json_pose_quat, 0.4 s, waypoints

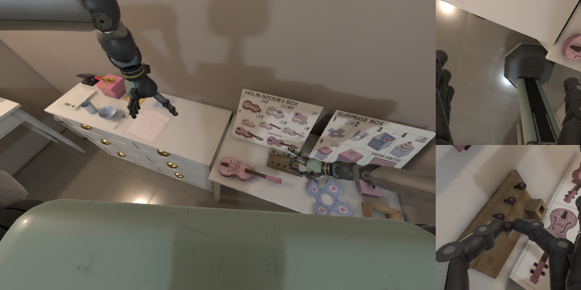R 442 -373 76, 36 59 -73, 65 40 64, 8, tips 0 -14 144, 23 80 145, 0 11 145, -23 88 140. L 494 262 394, 0 0 -100, 0 -100 0, 126, tips 0 76 145, 23 -74 147, 0 -74 147, -23 -74 147. Base. Camera 122 3 799, 51 3 -86, 6 -100 0
{"right": {"position": [0.442, -0.373, 0.076], "rotation": [0.035, 0.407, 0.835, 0.369], "gripper": 0.008, "thumb": [0.000, -0.014, 0.144], "index": [0.023, 0.080, 0.145], "middle": [0.000, 0.011, 0.145], "ring": [-0.023, 0.088, 0.140]}, "left": {"position": [0.494, 0.262, 0.394], "rotation": [0.001, -1.000, 0.000, 0.001], "gripper": 0.126, "thumb": [0.000, 0.076, 0.145], "index": [0.023, -0.074, 0.147], "middle": [0.000, -0.074, 0.147], "ring": [-0.023, -0.074, 0.147]}, "base": [0.000, 0.000, 0.000]}

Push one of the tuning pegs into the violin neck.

{"right": {"position": [0.440, -0.358, 0.080], "rotation": [0.078, 0.081, 0.956, 0.271], "gripper": 0.000, "thumb": [0.000, -0.003, 0.139], "middle": [0.000, -0.005, 0.137], "ring": [-0.023, 0.089, 0.140]}}
